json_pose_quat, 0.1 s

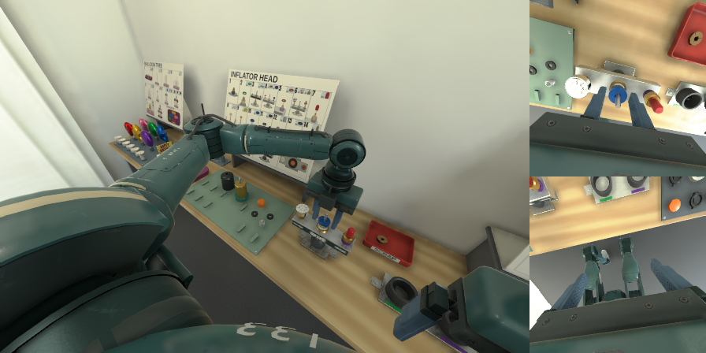R 243 -99 215, 0 0 -100, 0 -100 0, 110. L 438 114 109, 0 0 -100, 0 -100 0, 41. Base. Camera 98 53 479, 63 49 -60, 61 -79 0
{"right": {"position": [0.243, -0.099, 0.215], "rotation": [0.000, -1.000, 0.000, 0.000], "gripper": 0.110}, "left": {"position": [0.438, 0.114, 0.109], "rotation": [0.002, 1.000, -0.002, 0.001], "gripper": 0.041}, "base": [0.000, 0.000, 0.000]}

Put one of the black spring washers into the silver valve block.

{"left": {"position": [0.438, 0.114, 0.120]}}
